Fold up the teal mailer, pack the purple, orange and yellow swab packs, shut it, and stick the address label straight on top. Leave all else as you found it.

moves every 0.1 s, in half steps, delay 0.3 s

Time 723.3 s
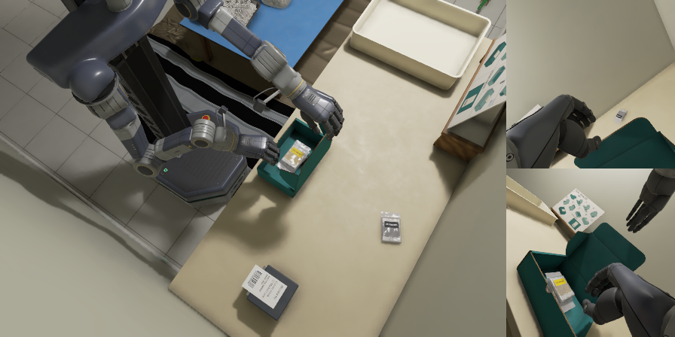C568 R493766365546588490588453496011t515536622i521561624m504563624r487565621l472567610e387781374 L531716359530593478426537555026t515474624i521432626m504433625r487432621l472430609e495737440

R468510477494470477500
R467508478493470475500
R468510480493470475500
R475516485494472479500
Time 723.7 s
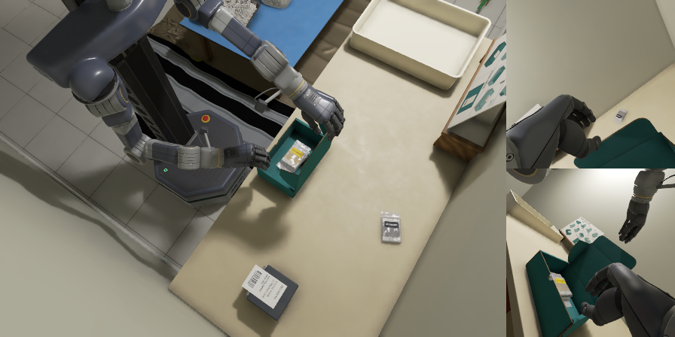C568 R486767360563578498577439517020t515530624i521564625m504564625r487565621l472567610e378784386 L531716359530593478425537555026t515474624i521432626m504433625r487432621l472430609e495737440

R484522490495478484500
R500534500498488491500
R510540510500496497500
R510528512500498500500
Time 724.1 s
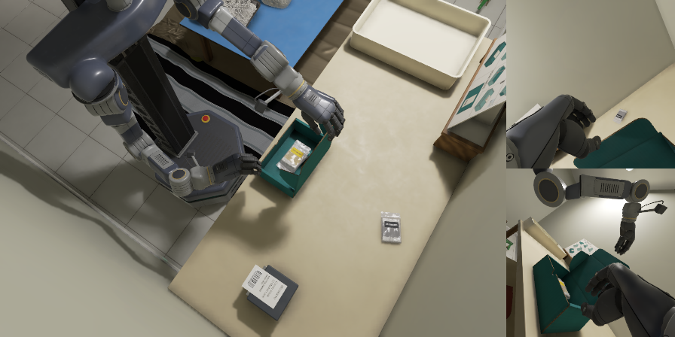C568 R480769356575566509560427534020t515530624i521564625m504564625r487565621l472567610e377784388 L532716359530593478425537555026t515474624i521432626m504433625r487432621l472430609e495737440

hold
hold
hold
R500516503 L498540504t500495500i500506500m500505500r500505500l500505500
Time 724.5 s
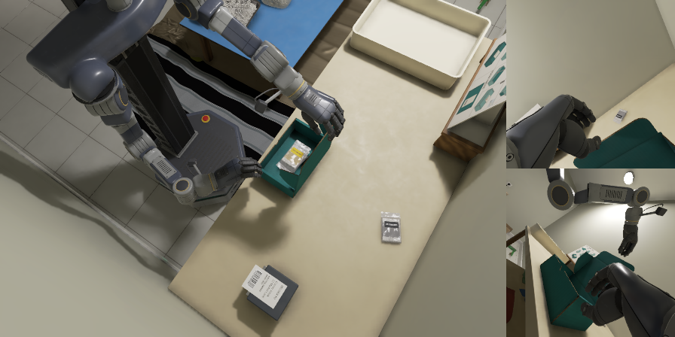C568 R480775356577562513554425538020t515530624i521564625m504564625r487565621l472567610e377784389 L532716359530593478425537555026t515474624i521432626m504433625r487432621l472430609e495737440

R501530504 L497574505e487542516
R501534504 L498572507t500495500i500506500m500506500r500505500l500506500
R501528504 L498546507497502500500t500495500i500506500m500506500r500505500l500506500
R500520503 L495524507497502497500t500495500i500506500m500506500r500505500l500506500
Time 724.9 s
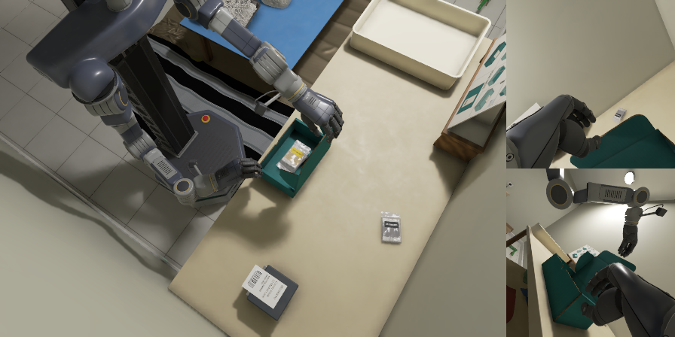C568 R480778356577563513554425538020t515530624i521564625m504564625r487565621l472567610e377784389 L531722359530593478426537555021t515471625i521435626m504435626r487435622l472433610e495739441

R503516503i500494500 L495512507496500495500t500495500i500506500m500506500r500505500l500506500
Ri500492499 L498508507495500494500t500495500i500507500m500506500r500505500l500506500
Ri500490499 L496510508491500489500t500499500i500506500m500506500r500505500l500503500
Ri501488498 L493514511485500481500t501485495i499508497m500503498r500507500l501503499
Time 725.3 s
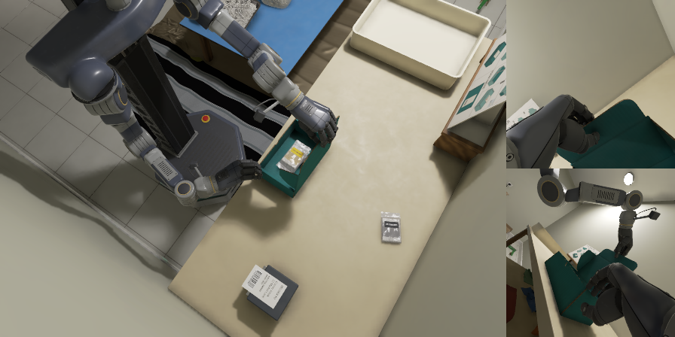C568 R480781356578562513553424538023t515530624i521571626m504564625r487565621l472567610e377784391 L530730360532592476427540555007t515465625i521443626m504443626r487441622l472440610e493747446

Ri501487498 L490518513483500475500t504470486i498516492m500506496l501504499
Ri500486497 L490522513480498472500t506459476i498521488m501508494
R505514506498500504500i500485497 L493524511477498472500t506462477i499519489m501509494r501508496l501504499
Ri500485497 L495524509479498474500t506462478i499521489m501511494r502510495l502506498
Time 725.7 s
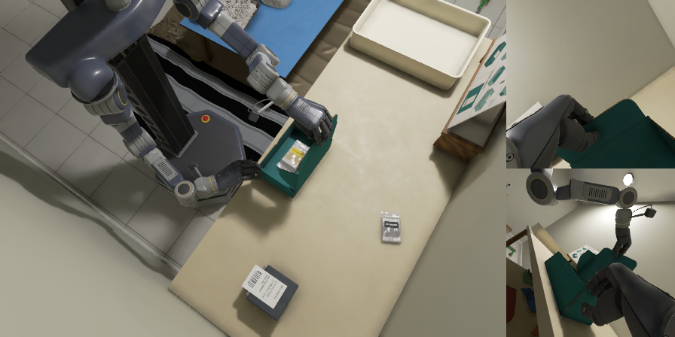C568 R480780356578561513553424538023t515529624i521571626m504564625r487565621l472567610e377784391 L529731361542585468432552551000t515463624i521448626m504448625r487447622l472443610e491753450

Ri500484496 L496526508479498474500t505464479
R505516503i500483496 L501530507477498472500l501506498
Ri500483496 L502532506476498473500
Ri500482495 L502532506477498475500
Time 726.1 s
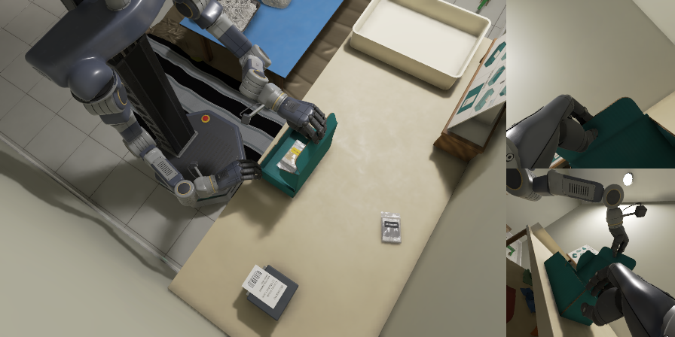C568 R480780356578561513553424537023t515529624i521569626m504564625r487565621l472567610e377784391 L527732362558569457445572542000t515460623i520448625m504447624r487447623l472442610e484765459

Ri499481495 L501532504480498478500t504472486i499516493m501509496r501507497l501503499
L503526503487498487500t501490497i500506498m500503499r500502499l500501500
Ri499480494 Lt500501500i501499500m500499500r500499500l500498500
L506512501500500503500t500502500i502498500m500498500r500498500l500496500
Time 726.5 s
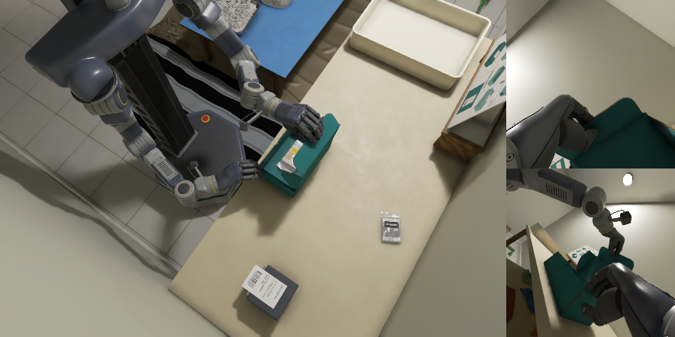C568 R480780356578561513553424537022t515529624i522568626m504564625r487565621l472567610e377784390 L526735363571547447463588529000t515459623i521448625m504447624r487447622l472444609e473774467

Ri500480494 L503506503502500506500t500503500i500497500m500497500r500497500
Ri500479494 L489480514510498515500t500504500i500497500m500497500r500496500l500497500e528482477
L475456526519498526500t500513501i500486500m500488500r501485499l500490500
Ri499478493 L472448526522500531500t500523500i500480500m500483500r501483499l501480499
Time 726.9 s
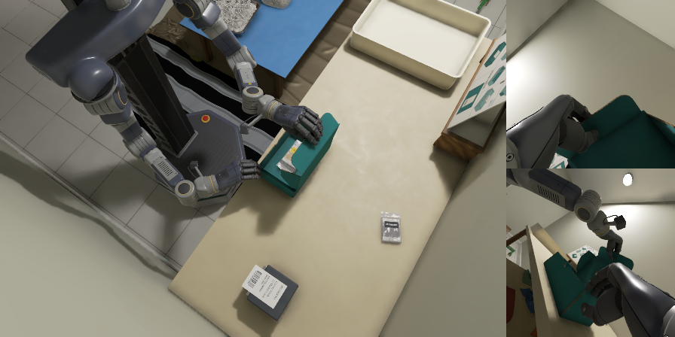C568 R480780356578561513553424537022t515529624i521567626m504564625r487565621l472567610e377784391 L526736363572543446466590526002t515462623i521445625m504445625r487445623l472440609e470776469

L480454516524500532500t500527500i500477500m500479500r501480499l499478500
L494458505524500532500t500517500i500482500m500483500l500483500
Ri498478492 L506462495524502532500i500490500m500488500r500488500l501492500
L515468490524500532500
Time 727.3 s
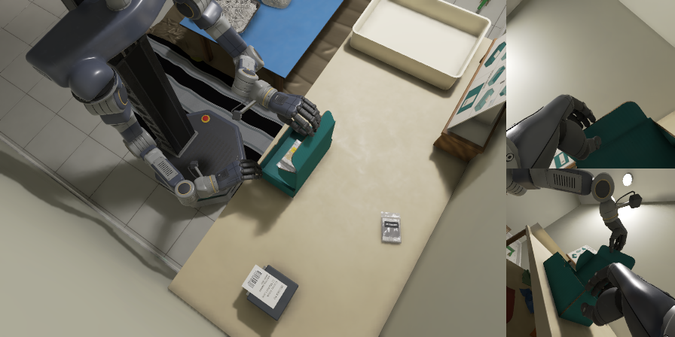C568 R480780356578561513553424537021t515529624i522566626m504564625r487565621l472567610e377784390 L521728367563563453450578537034t515479624i521429625m504431625r488429622l472425609e477771464

Ri498478492 L521474488524500532500l501500500
L524482485524500532500
Ri500478492 L527490483524500530500
L529496479524500530500
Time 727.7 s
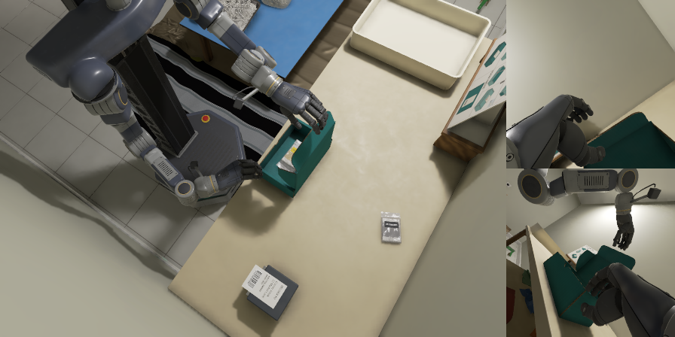C568 R480780356578561514553424537021t515529624i521565625m504564625r487565621l472567610e377784391 L522721366545583466434556549061t515491624i521415626m504416625r488415622l473413609e488756451

L534500478522500531500
L534504478522500531500
L530506480520500528500
Ri499478492 L520504489512498518500
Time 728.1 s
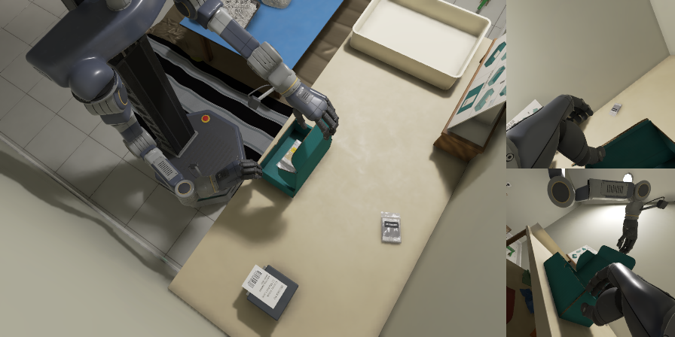C568 R480780356578561513553424537021t515529624i521565625m504564625r487565621l472567610e377784391 L527719362524596483424529558061t515491624i521415626m504416625r488414622l473413610e493741440

Ri499477492
L503502503500500500500
hold
hold
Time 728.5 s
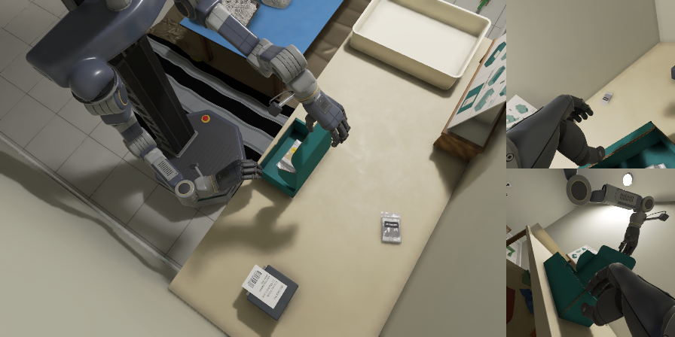C568 R480780356578561514553424537021t515529624i520565625m504564625r487565621l472567610e377784391 L531720359506600495420508560061t515491624i521415626m504416625r488414622l473413610e494727433

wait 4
L501504502
hold
hold
hold
L500514503
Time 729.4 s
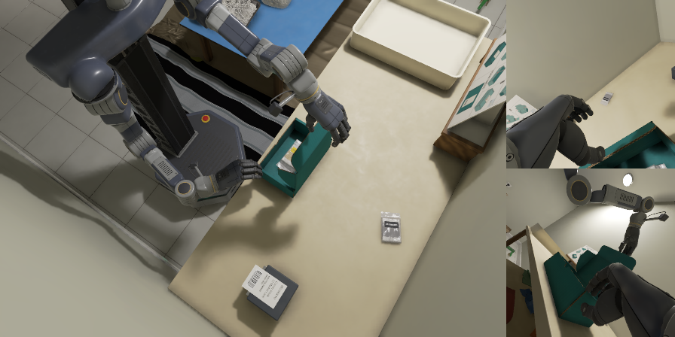C568 R480780356578561514553424538020t515529624i520565625m504564625r487565621l472567610e377784391 L532720359507600495420509560061t515491624i521415626m504416625r488414622l473413610e494727433

L501524502
Ri501477492 L501524502
L501516502
L501514502
L498514504499500498500
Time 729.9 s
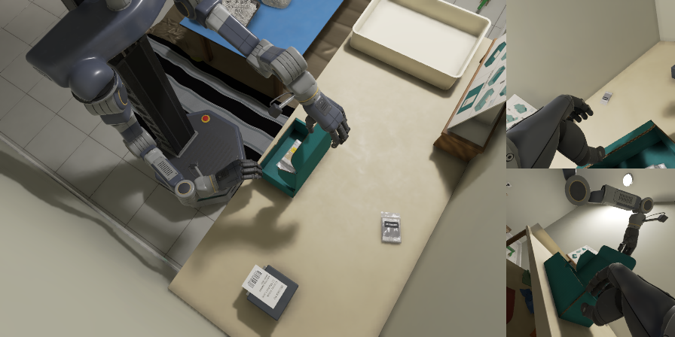C568 R480780356578561514553424538020t515529624i520565625m504564625r487565621l472567610e377784391 L531722359507600495420509560061t515491624i521415626m504416625r488414622l473413610e494729433

Ri495478492 L490514510495500494500
L480514519491500489500e494534512
L472518523492500491500e493536513
R503524503 L472522523496500495500
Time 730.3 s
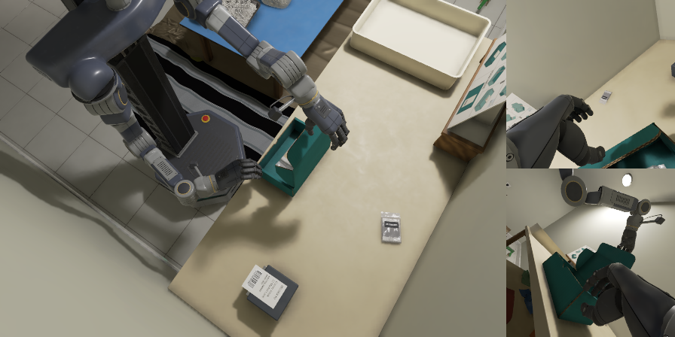C568 R480779356578561514553424537020t515529624i526563625m504564625r487565621l472567610e377784391 L531725359507600495420509560061t515491624i521415626m504416625r488414622l473413610e493731434

L475528520500500500500
Ri496479492 L478532518503500503500
L483536517504500505500
L486538514504500505500
